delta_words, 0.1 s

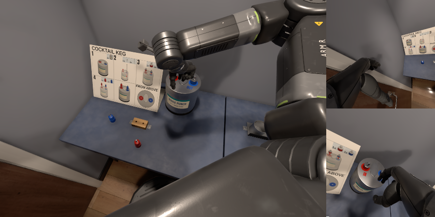R 60 390 411, 0 100 1, 59 -1 81, 44, tips 15 17 125, 24 76 125, 7 76 125, -10 40 66, -21 39 59. L -464 49 110, 0 100 0, 40 0 -92, 96, tips 15 12 123, 21 -106 124, 4 -106 125, -13 -107 122, -28 -104 102. Base. Head -23 54. Camera 661, 0 81 58, 100 0 0

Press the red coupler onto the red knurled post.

R left 40 down 19 near 35 tipnear 1 ccw 16 open 1t500500500i500500500r500500500l500500500 L right 0 B500500500
